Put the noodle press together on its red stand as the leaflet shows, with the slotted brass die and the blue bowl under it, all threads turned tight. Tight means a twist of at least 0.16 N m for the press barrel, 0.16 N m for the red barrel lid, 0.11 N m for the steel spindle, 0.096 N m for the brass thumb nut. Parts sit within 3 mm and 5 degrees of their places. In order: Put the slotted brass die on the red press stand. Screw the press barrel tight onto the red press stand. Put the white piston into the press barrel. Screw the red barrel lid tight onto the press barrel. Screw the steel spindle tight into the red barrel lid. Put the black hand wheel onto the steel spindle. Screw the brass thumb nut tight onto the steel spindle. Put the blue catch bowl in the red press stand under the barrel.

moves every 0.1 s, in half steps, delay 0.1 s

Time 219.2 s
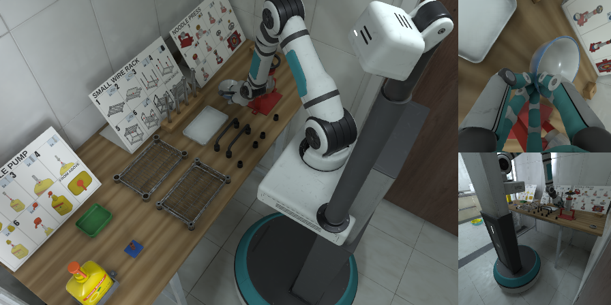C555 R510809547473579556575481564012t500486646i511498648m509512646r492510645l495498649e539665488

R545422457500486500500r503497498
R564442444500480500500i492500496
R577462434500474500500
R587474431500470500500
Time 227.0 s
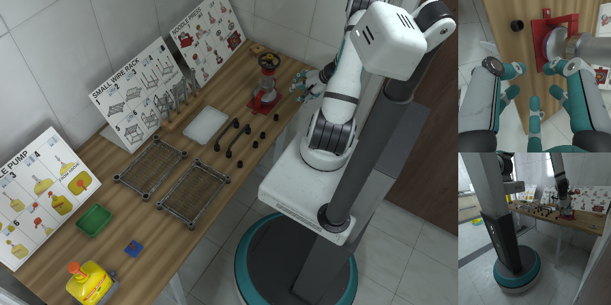C555 R576799543449582527515477596050t500467647i531490646m519526647r481527647l469490647e595655485

hold
hold
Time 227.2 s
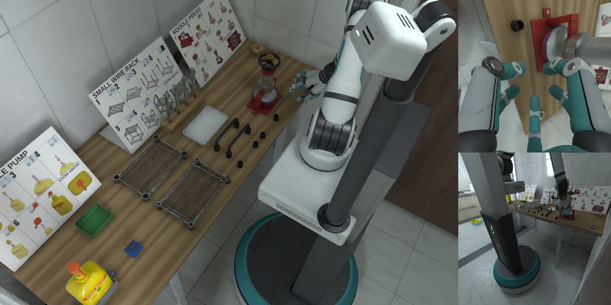C555 R576799543449582527515477596050t500467647i531490646m519526647r481527647l469490647e595655485

hold
hold
hold
hold
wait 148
done
